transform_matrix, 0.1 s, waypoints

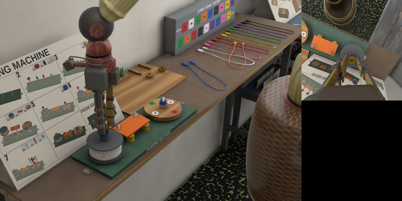R 477 392 116, 0 -1 -100, -39 92 -1, 32. Base. Camera -178 1136 761, 48 -71 -51, -83 -56 0
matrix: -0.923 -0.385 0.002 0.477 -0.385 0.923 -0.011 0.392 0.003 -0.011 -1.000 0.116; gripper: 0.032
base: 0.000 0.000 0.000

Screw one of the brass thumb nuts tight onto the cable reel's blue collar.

matrix: -0.926 -0.378 0.003 0.478 -0.378 0.926 -0.010 0.392 0.001 -0.010 -1.000 0.116; gripper: 0.000
base: 0.000 0.000 0.001
